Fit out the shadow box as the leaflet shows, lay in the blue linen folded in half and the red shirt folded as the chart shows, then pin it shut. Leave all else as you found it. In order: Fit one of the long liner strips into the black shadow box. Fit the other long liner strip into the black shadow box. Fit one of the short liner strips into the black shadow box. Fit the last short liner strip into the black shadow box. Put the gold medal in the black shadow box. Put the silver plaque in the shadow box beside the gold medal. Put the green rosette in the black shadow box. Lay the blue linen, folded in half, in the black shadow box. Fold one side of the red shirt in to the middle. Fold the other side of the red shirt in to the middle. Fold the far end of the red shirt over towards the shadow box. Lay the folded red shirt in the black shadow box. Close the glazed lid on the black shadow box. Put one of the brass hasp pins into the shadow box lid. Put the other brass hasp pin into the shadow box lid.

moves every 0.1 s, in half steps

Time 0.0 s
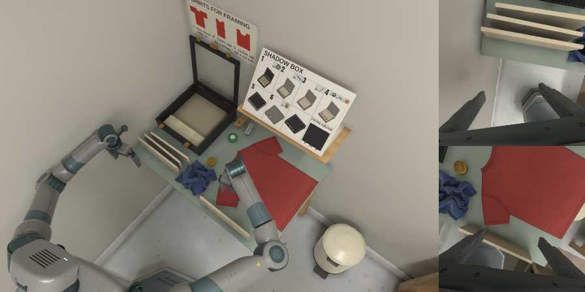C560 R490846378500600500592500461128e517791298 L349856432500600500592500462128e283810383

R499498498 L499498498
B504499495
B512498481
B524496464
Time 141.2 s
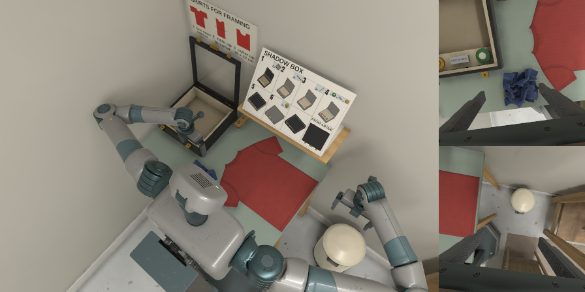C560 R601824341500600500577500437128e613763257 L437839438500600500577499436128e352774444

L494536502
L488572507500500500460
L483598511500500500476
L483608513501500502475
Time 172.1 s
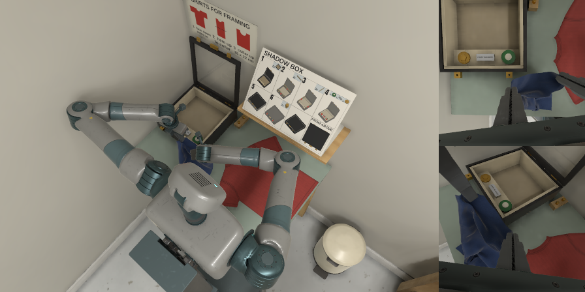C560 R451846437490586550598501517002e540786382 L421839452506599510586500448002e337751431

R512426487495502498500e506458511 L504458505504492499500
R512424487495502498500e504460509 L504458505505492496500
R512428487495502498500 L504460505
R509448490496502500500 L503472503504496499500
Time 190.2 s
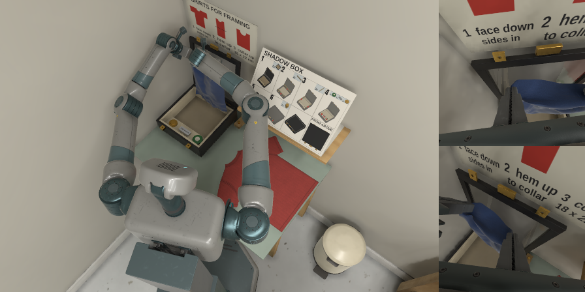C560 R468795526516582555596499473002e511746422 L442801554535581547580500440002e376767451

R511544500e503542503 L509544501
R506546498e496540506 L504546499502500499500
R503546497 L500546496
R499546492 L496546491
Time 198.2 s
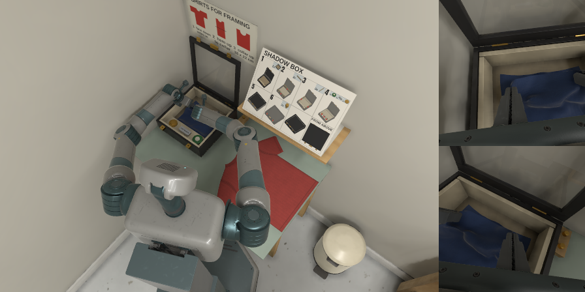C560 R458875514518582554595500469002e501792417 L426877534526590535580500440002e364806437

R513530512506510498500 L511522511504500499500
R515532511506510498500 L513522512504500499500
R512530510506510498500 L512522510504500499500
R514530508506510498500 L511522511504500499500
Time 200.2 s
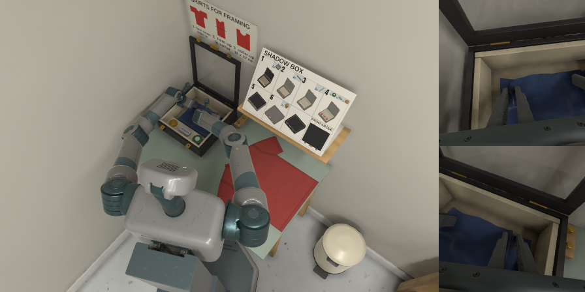C560 R463884517525579556592500460020e491798414 L428885539528589537580500440016e373808438

R512494491 L496492500
R511488489 L495488498
R505478492 L496476495e496486506
R503466490 L497464493
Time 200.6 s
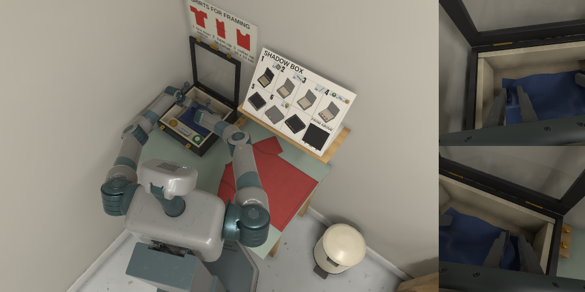C560 R464883516525579556592500460030e495797414 L427884539528589537580500440024e372807438

R497456493 L500454489
R496448489498500501500 L499448485498500501500
R490436478493498503500 L496436478494498502500
R483424468487496505500 L492424469491498505500
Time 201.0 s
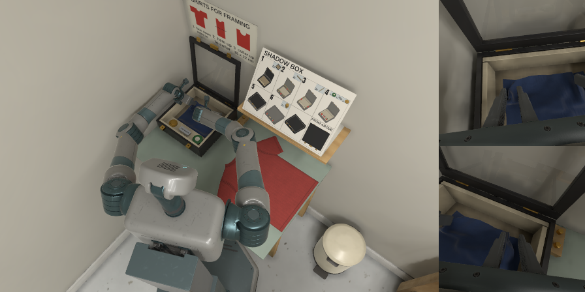C560 R463875514524580555592500460030e500792416 L426875537527589536580500440024e367804438

R483416460483496506500 L488414464490496508500
R480412454481496507500e535456513 L489412459488496509500
R480412452481494507500 L488412457488496509500
R478414453481494507500 L489412459486496508500e483454513
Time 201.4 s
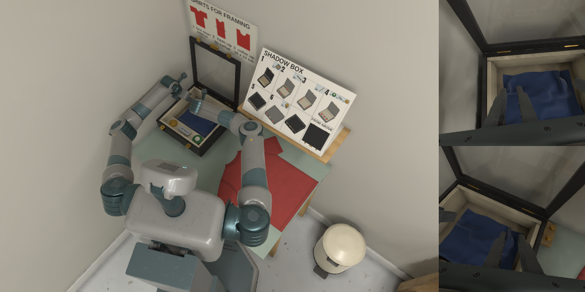C560 R459860507519586548593500463030e508784419 L424861531522592531582500442024e360798440

R479412455481494507500 L489412459486496508500
R479418457481494507500 L490416461488496507500
R486442469487496505500 L491442471491498505500
R495470482 L496468484495500504500
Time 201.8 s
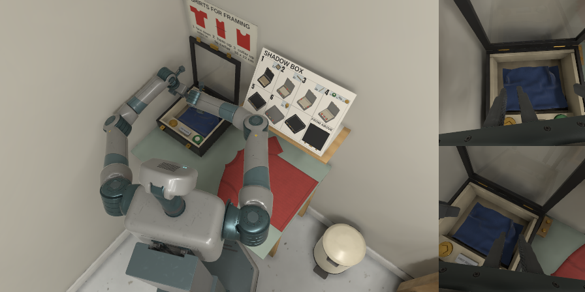C560 R455846501514591540594500466030e512776420 L422847525517595526583500444024e357791441

L502490493
hold
hold
R501496497
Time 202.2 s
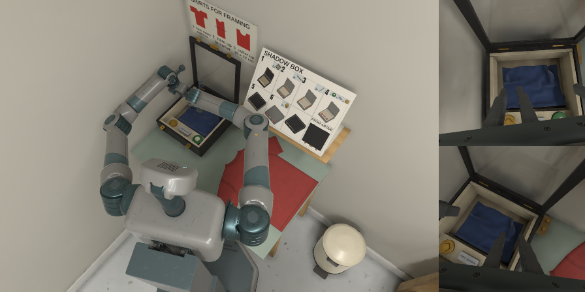C560 R455846500514591538594500466030e512775421 L422846525517596524583500444024e357790442

hold
hold
L503496497
hold
hold
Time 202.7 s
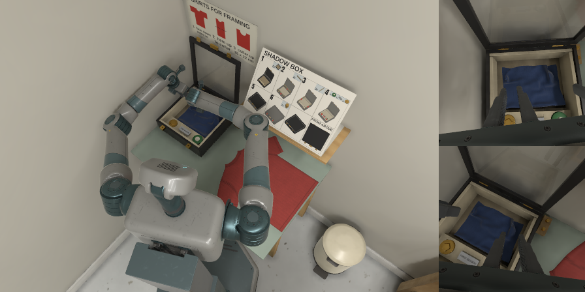C560 R455846500514591539594500466030e512775421 L422846525517596524583500444024e357790442

R504478471496500501500 L504516505504498499496
R505460447494500502500 L505534513509498495493
R507444429493498503500 L507550519512498493500
R508442424491498504500 L509550522512498493496
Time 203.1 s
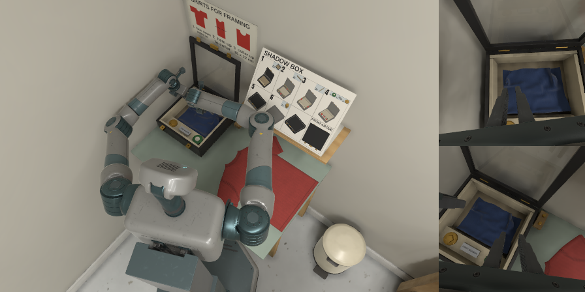C560 R456839492512592536594500467030e517772420 L423852527519594529583500445013e357793441

R508442424491498504500 L509552522512498493500
R508442424489498504500 L509550522512498491497
R508442424489498504500 L509552522514498492500
R508442424488498502500 L507550523514498492500
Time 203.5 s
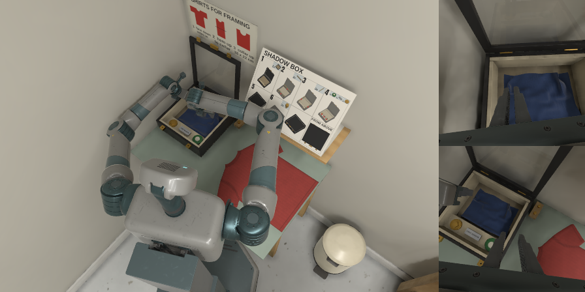C560 R457829479510595531595501468030e525767420 L424862532523591535584500446010e358799439

R508440424490498502500e528478496 L508550521514498492500
R507440422490498502500e524484495 L508550521512496493496
R509442422490498502500e526484495 L510550520512496493500
R510442424491498504500e528478494 L510550522512498493495
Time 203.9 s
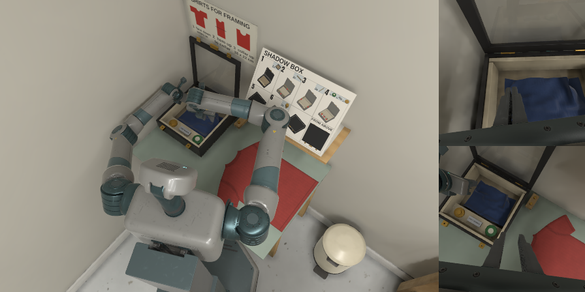C560 R458819466508596526595500470030e530763419 L425871536526587542585500447000e360804436

R508442424491498504500e524466495 L508552521512498493500
R507444429491498504500e524446495 L508546521512498493500
R505460447492498501500e518452495 L505532513509498495500
Re506466498
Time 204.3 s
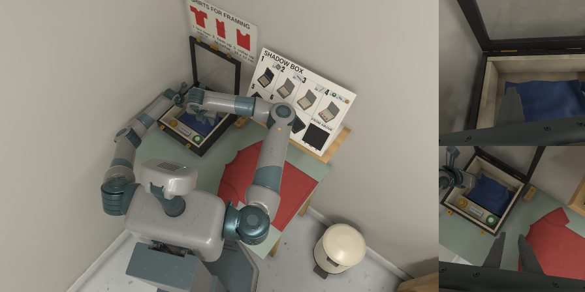C560 R458811456506597522596501471030e535755418 L426879540529583547586500448000e364809435

Le505502502
hold
hold
hold
hold
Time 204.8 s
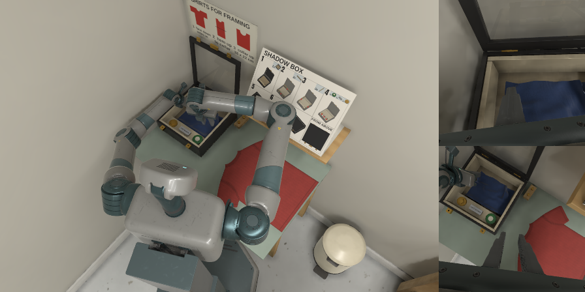C560 R459811455506598521596500471030e535753417 L426879540529583548586500448000e363809435

hold
L501500497
L502504499
L504508499
L504510500
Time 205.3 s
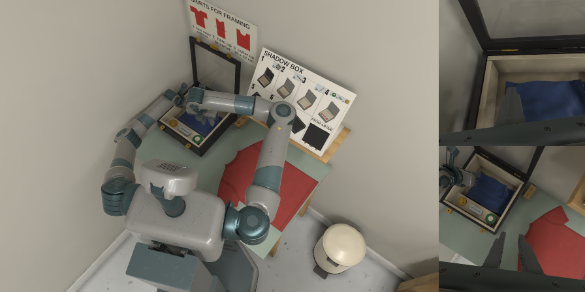C560 R459811455506598521596500471030e535753417 L426880540529583548586500448000e364809435

L504510499502500499500
L504510500
L504510499
L504510499
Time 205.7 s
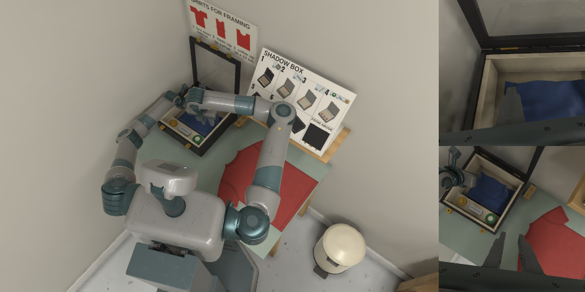C560 R459811455506598521596500471030e535753417 L427882541530582548586500448000e365810435

L504510499
L502512499
L501512497
L501512497
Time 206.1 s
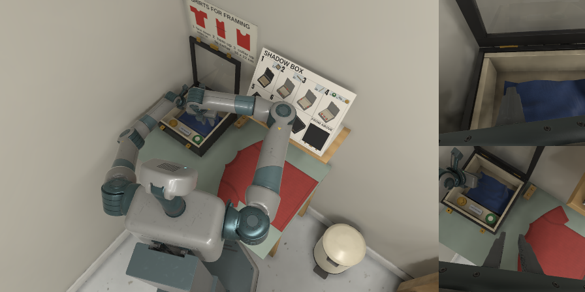C560 R459811455506598521596500471030e535753417 L427885541530582549586500448000e367811435

L500496496
hold
hold
hold
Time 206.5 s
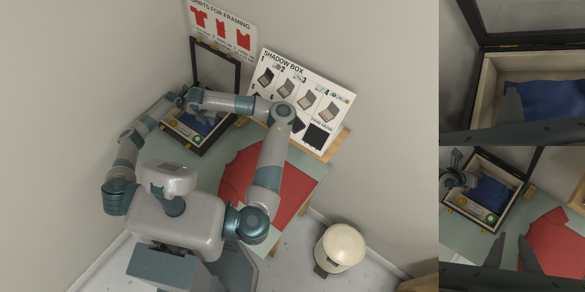C560 R458811455506598521596500471030e535753417 L427885541530582548586500448000e367811435

hold
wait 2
L502496499
L505498507
L507498512501500502500
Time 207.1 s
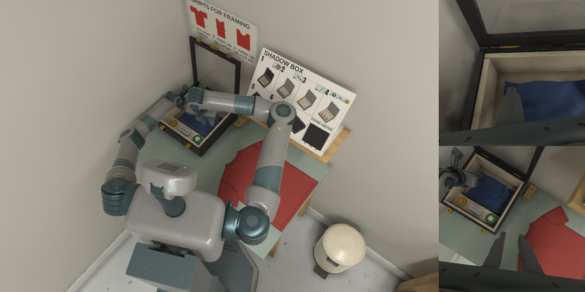C560 R458811455506598521596500471030e535753417 L427885542530582548586500448000e368811435

L508500514
L508498516
L506496517
L508496516
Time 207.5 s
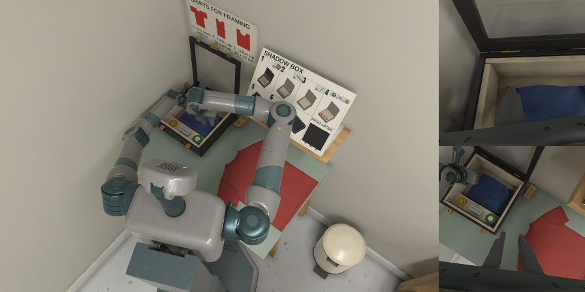C560 R459811455506598521596500471030e535753417 L429885545529583548586500448000e373809437

L508498514
L508498514
L508496516
L504496511
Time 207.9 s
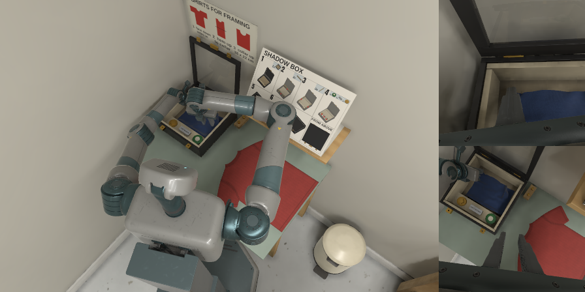C560 R459811455506598521596500471030e535753417 L430885549529582548586500448000e379807439

L504496505
hold
hold
hold
